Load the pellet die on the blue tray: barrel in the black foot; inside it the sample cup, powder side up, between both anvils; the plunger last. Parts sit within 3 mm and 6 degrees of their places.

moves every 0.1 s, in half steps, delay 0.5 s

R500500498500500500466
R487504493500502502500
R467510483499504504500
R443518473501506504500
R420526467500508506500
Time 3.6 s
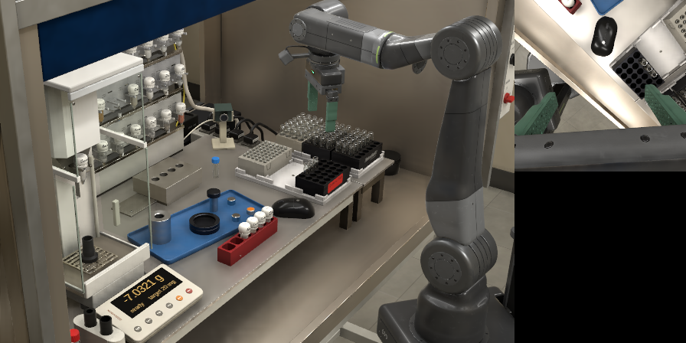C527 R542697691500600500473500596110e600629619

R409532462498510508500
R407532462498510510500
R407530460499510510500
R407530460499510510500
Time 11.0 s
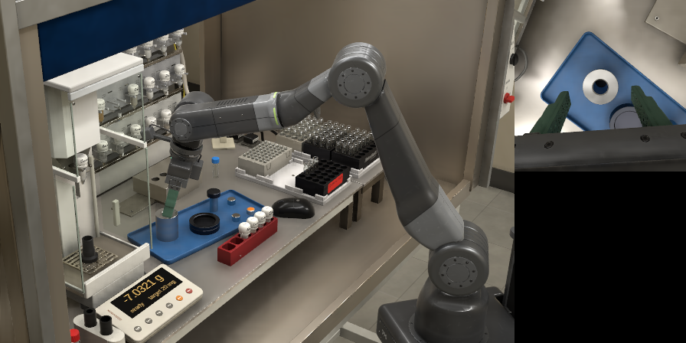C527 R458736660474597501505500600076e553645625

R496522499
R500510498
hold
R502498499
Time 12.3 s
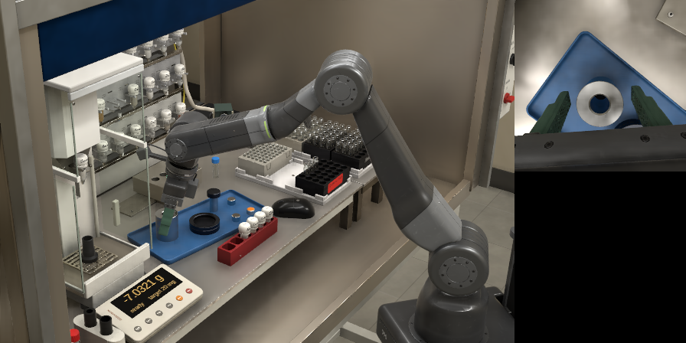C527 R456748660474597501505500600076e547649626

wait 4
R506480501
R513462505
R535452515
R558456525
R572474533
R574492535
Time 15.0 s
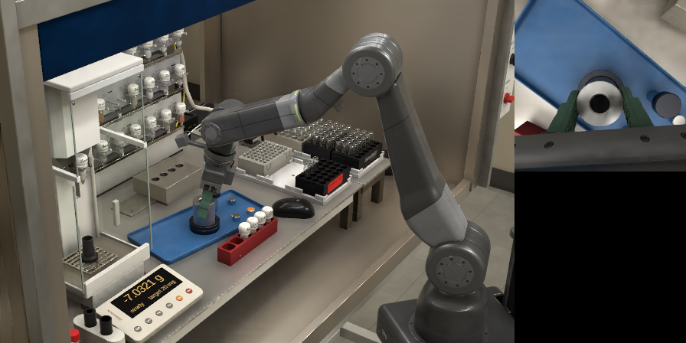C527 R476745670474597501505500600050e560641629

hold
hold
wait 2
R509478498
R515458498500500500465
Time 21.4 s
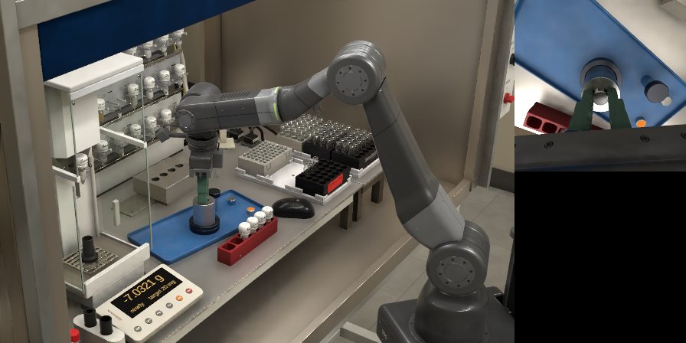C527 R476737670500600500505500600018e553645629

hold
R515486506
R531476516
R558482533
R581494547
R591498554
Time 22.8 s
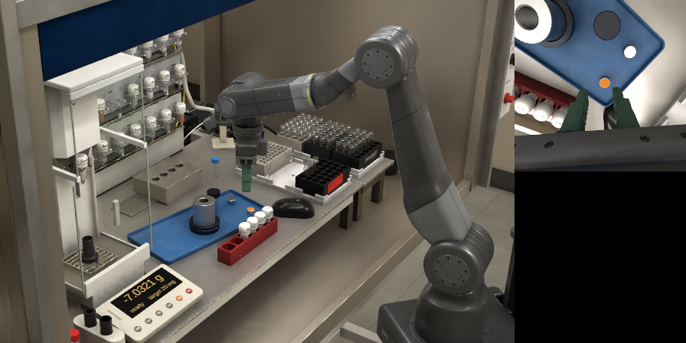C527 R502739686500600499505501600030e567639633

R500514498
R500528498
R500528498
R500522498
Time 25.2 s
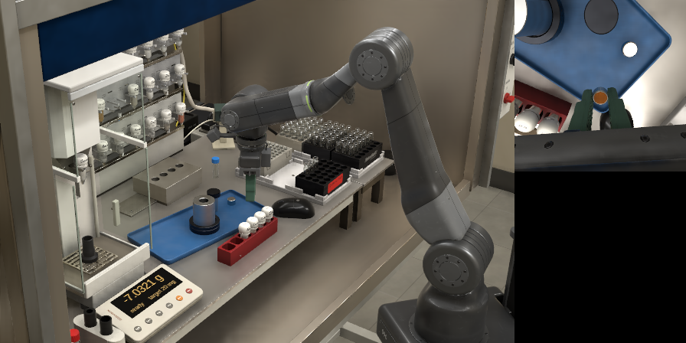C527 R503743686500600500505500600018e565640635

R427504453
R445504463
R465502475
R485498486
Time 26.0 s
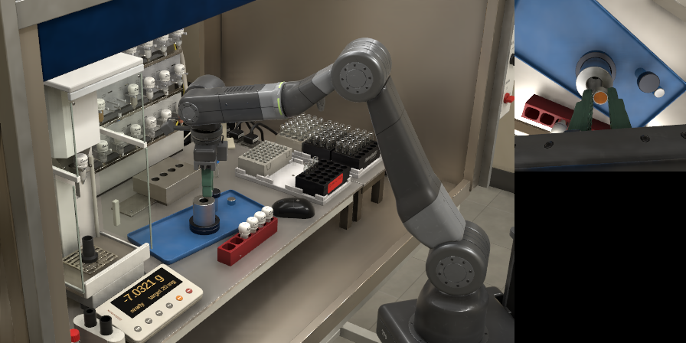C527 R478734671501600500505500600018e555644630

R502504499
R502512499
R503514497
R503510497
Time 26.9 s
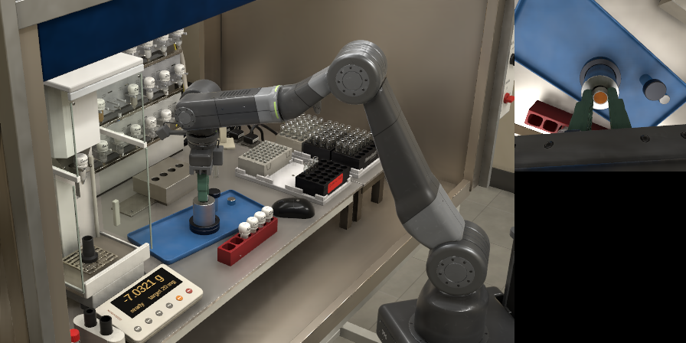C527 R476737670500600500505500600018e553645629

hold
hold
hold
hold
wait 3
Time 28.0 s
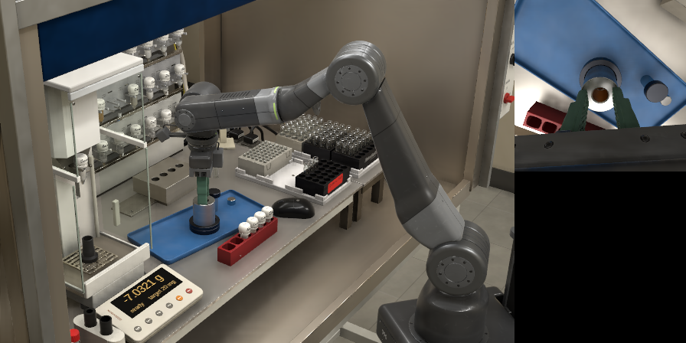C527 R476737670500600500505500600030e553645629

R546492580500482502500
R551500591500480500500
R550506587500482500500
R540526568500486500500
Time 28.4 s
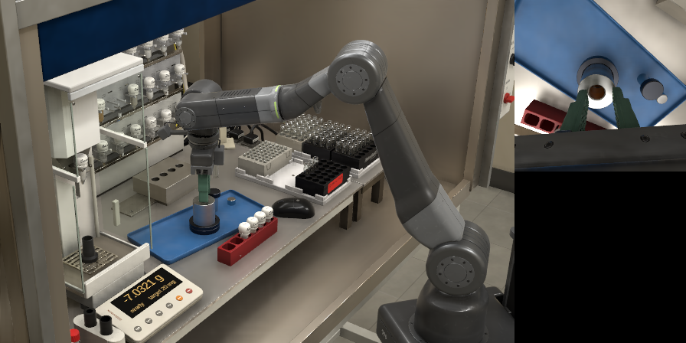C527 R478735673500600500503500600030e554645630

R528548544502490499500
R513556520
R505546503
R502526499500500500500
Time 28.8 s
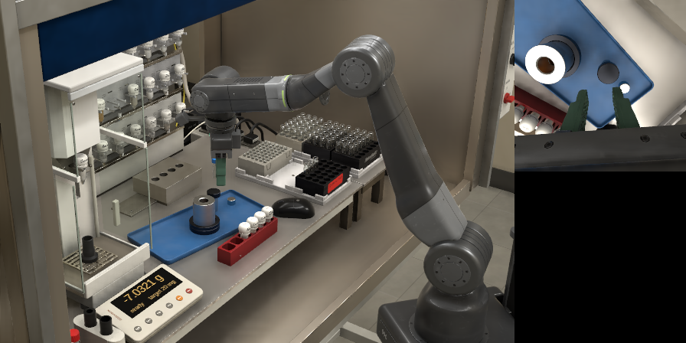C527 R488735692499600499489501599030e557645638

R500506498
hold
hold
R502514499
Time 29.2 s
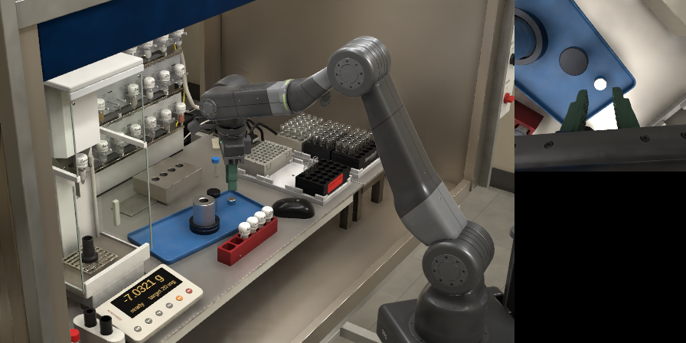C527 R491746698500600500484500599030e555648643

R502528499
R500530498
R500524498
R502512499
hold
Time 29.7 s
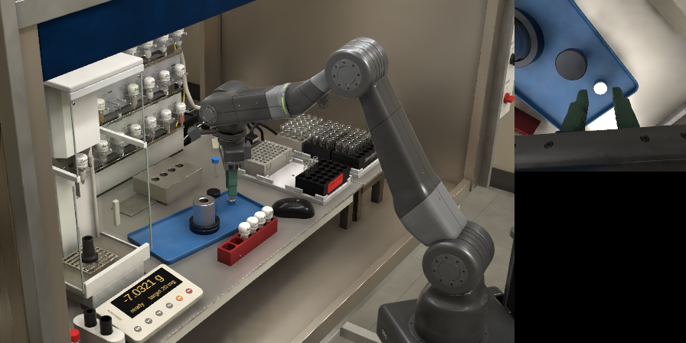C527 R491747698500600500484500599030e554648643

hold
R502498499500500500470
hold
hold
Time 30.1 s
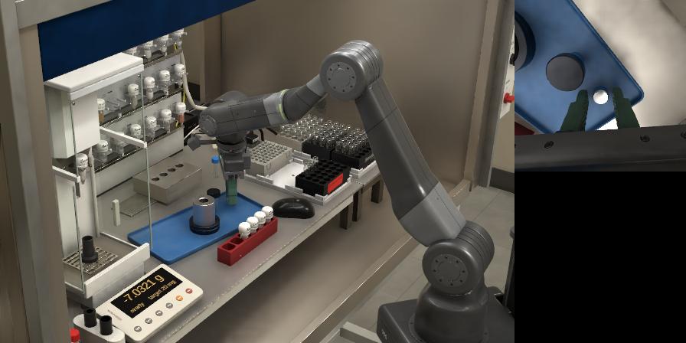C527 R491754698500600500484500599030e552650644

hold
hold
hold
hold
hold
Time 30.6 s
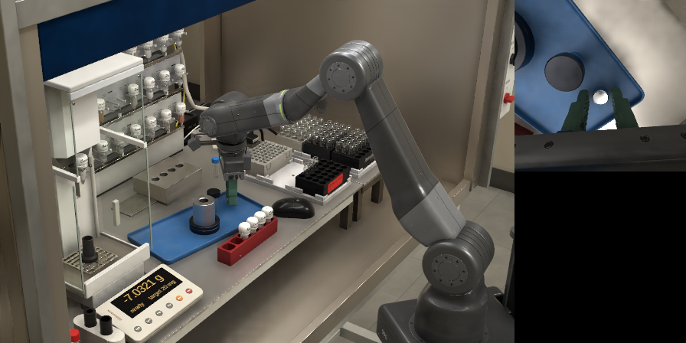C527 R491754698500600500484500599019e552650644

R500478498
R500454498
R501428496
R500416492
R490426475
R478446455
R467470436
R462492422
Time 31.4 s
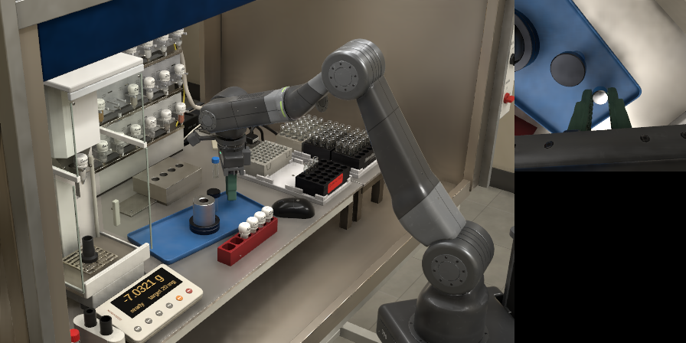C527 R491749698500600500484500599018e554649643

R459502417
R462504422
R470502439
R482500458
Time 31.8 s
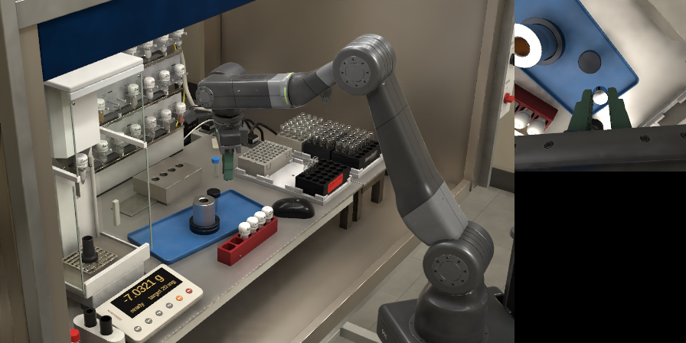C527 R488734692500600500484500599018e557645638

R493500478500500502500
hold
hold
hold
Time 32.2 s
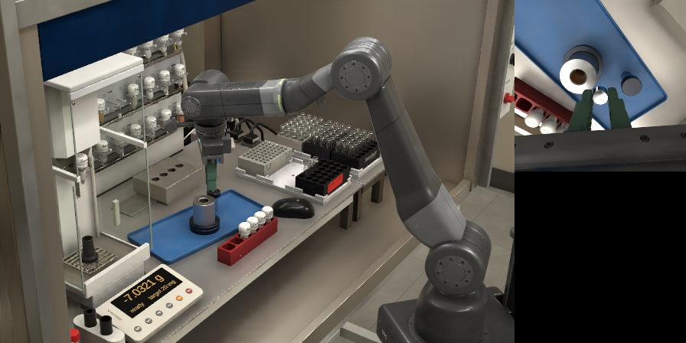C527 R479733675501600500484500599018e555644631

R500504498
R500512498
R500514498
R502512499
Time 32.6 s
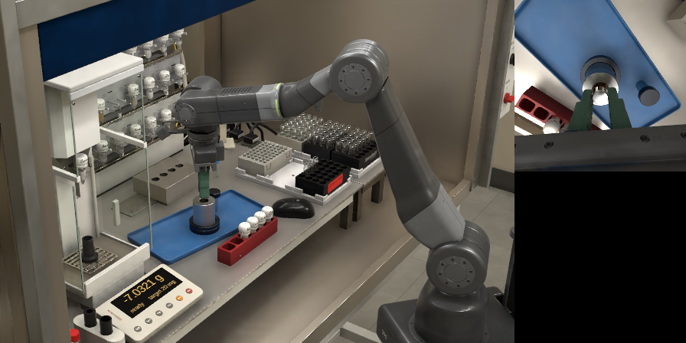C527 R477734670500600500484500599018e554644629

R502506499
hold
hold
hold
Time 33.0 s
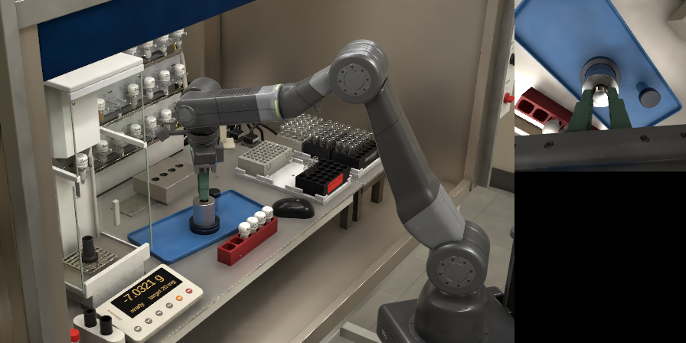C527 R476735670500600500484500599018e554645629

R502498499500500500512
hold
hold
hold
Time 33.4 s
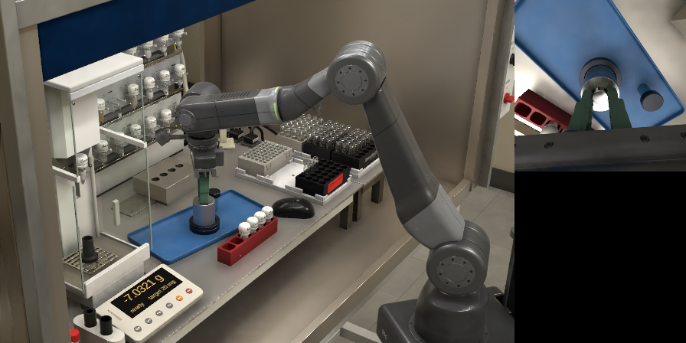C527 R476737670500600500484500599018e553645629

hold
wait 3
R505488512500500500516
R510482532
R518494560
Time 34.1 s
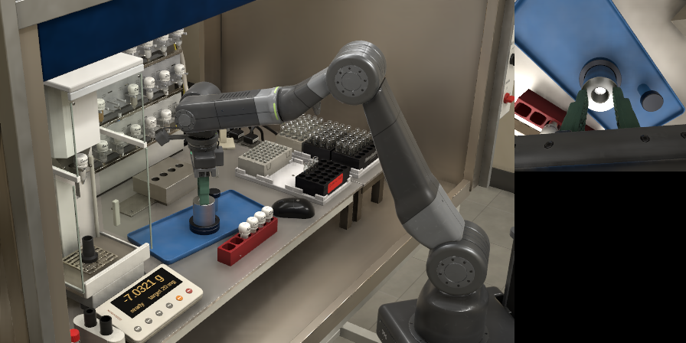C527 R476737670500600500484500599030e553645629

R523510580
R520512575
R515508553
R510502527
hold
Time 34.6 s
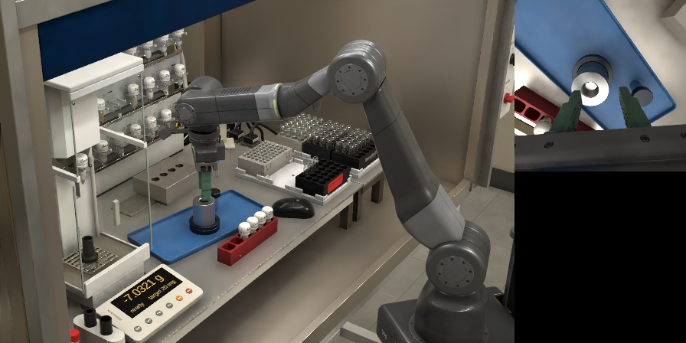C527 R478735675500600500484500599046e553645631

hold
hold
R502518499
R502536499
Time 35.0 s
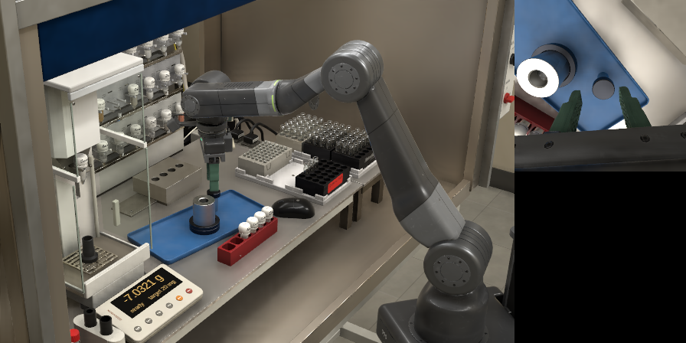C527 R481738689500600499484501599046e552648638

R502538499
R502528499
R502514499
hold
hold
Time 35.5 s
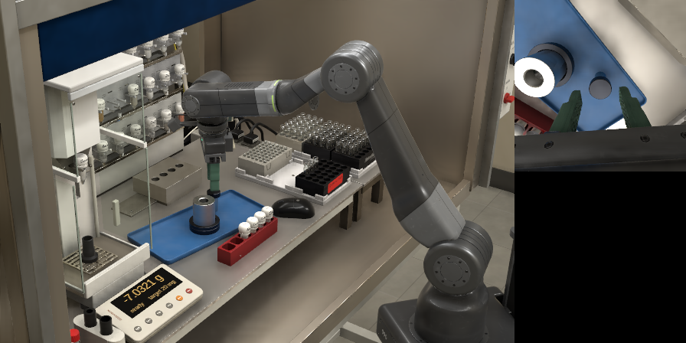C527 R481741690500600500484500599046e551649639

R502498499500500502460
R502498499500500502460
R502498499502500500460
hold
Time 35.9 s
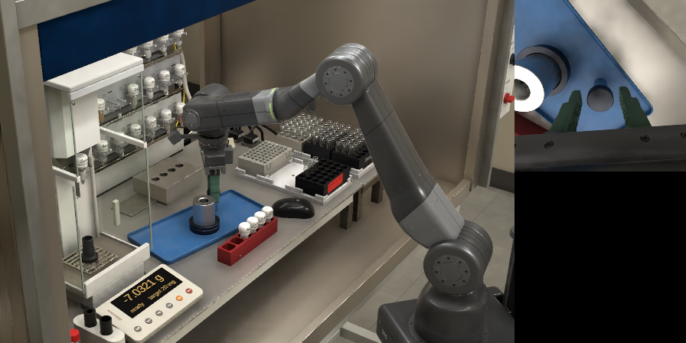C527 R481746690500600500484500599046e549650640

R503498497500500500500
R504498499500500500469
hold
R502498499
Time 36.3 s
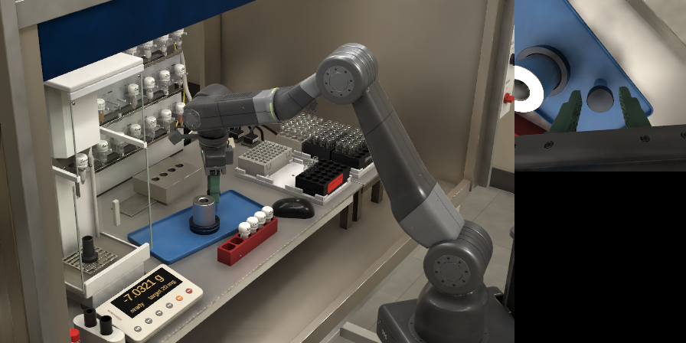C527 R481746690500600500484500599046e550650640

hold
hold
hold
hold
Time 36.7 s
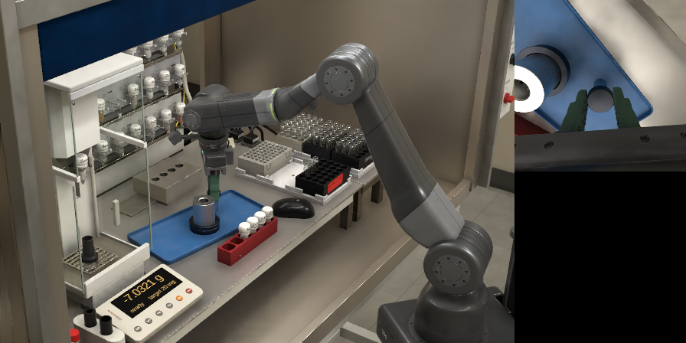C527 R481746690500600500484500599031e550650640

R502478499
R502454499
R503428497
R500416492
R496424474
R491444454
R486472432
R485492422
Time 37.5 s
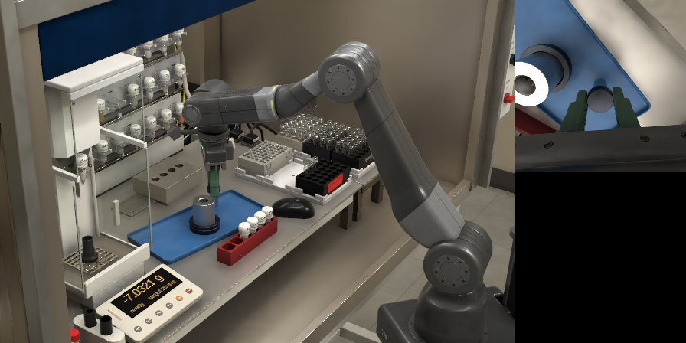C527 R481740690500600500484500599031e552648638

R488500435
R493500455
R498500477
hold
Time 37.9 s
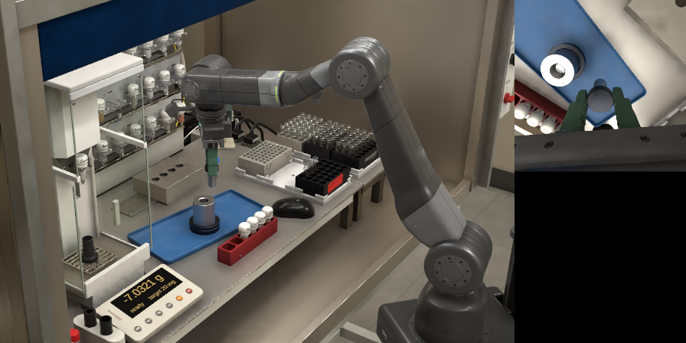C527 R480726684500600500484500599031e555645635

hold
hold
R502506499
R502516499
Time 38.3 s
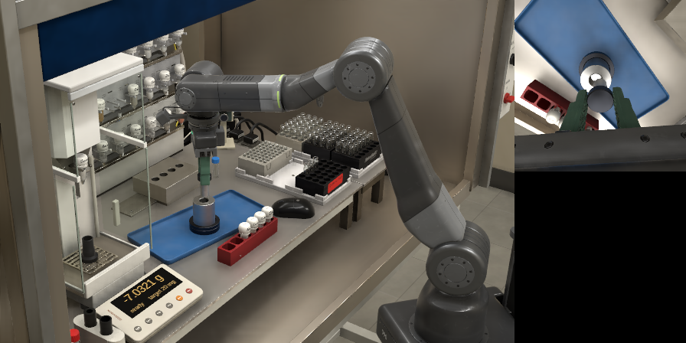C527 R477726670500600501484499599031e556643628

R502520499
R502518499
R502520499
R502518499
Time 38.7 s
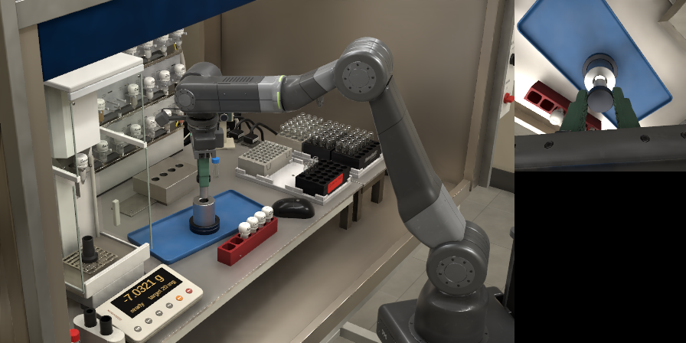C527 R476726670500600500484500599031e556643628

R502510499
hold
hold
R504500499500500500516
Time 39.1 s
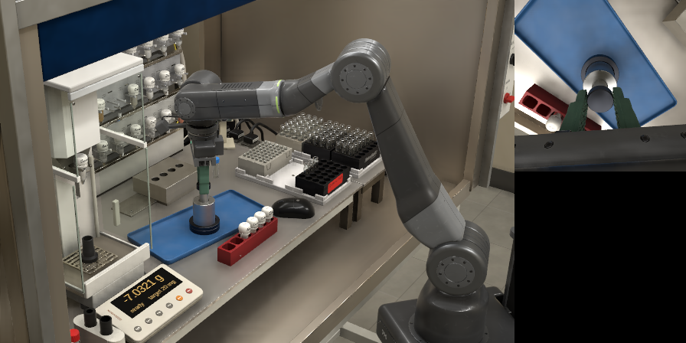C527 R476731670500600500484500599031e555644629

hold
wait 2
R502500499
hold
hold
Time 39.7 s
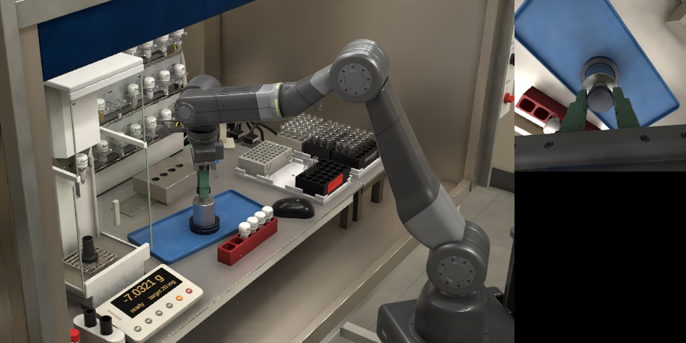C527 R476733670500600500484500599031e554644629

hold
R503478497500500500540
R505456497500500500540
R516440500500500500540
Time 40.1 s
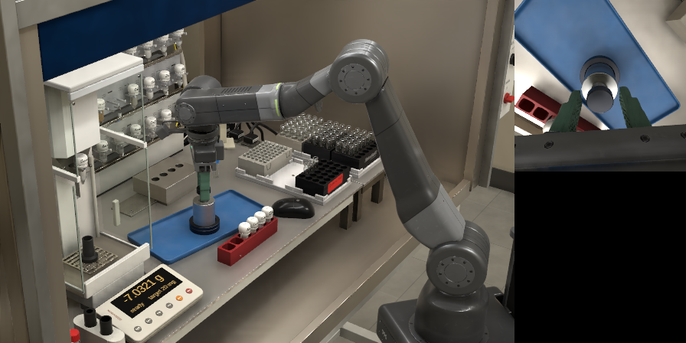C527 R476734670500600500484500599047e554645629

R532432504500500500540
R552438507500500500540
R562450508500500500529
R556466508
R538478506
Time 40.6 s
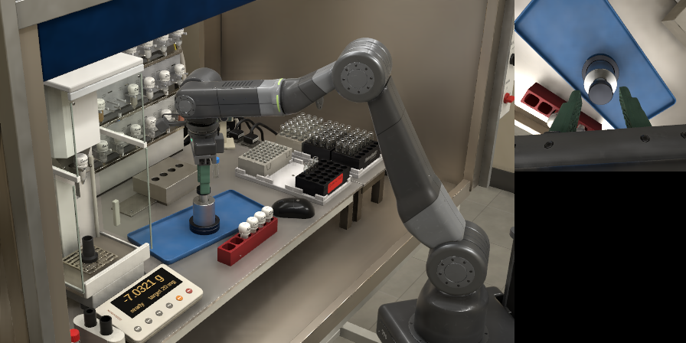C527 R477728670500600500484500599049e555644628

R520488501
hold
hold
hold
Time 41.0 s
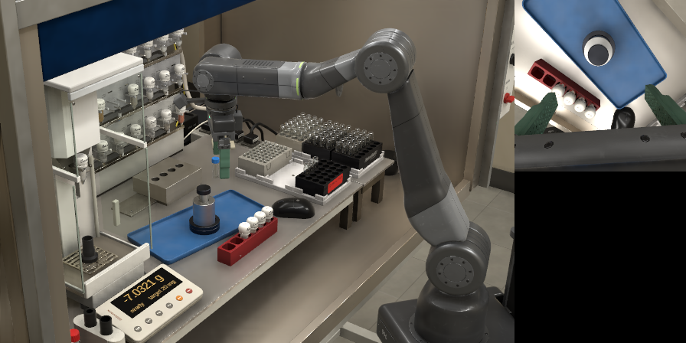C527 R488716672500600500484500599110e566638627

hold
hold
hold
hold
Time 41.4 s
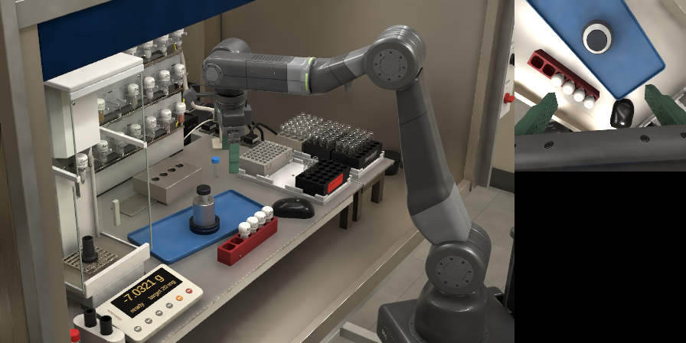C527 R491714672500600500484500599110e570637626

hold
hold
hold
hold
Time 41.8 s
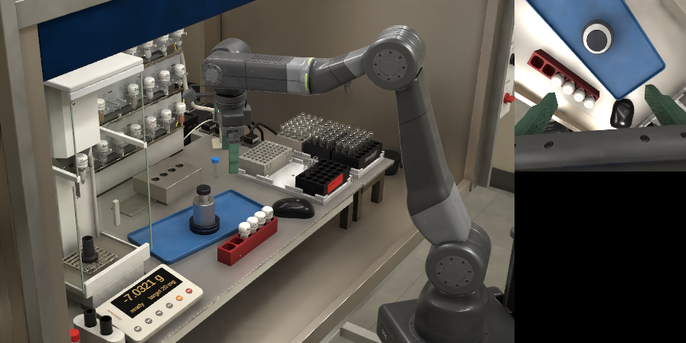C527 R491714672500600500484500599110e570637626

hold
hold
hold
hold
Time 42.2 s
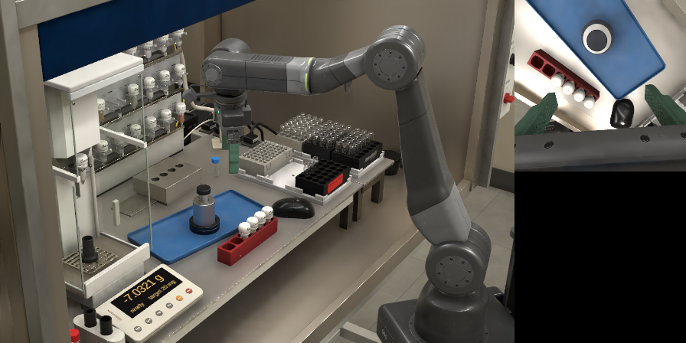C527 R491714672500600500484500599110e570637626

done
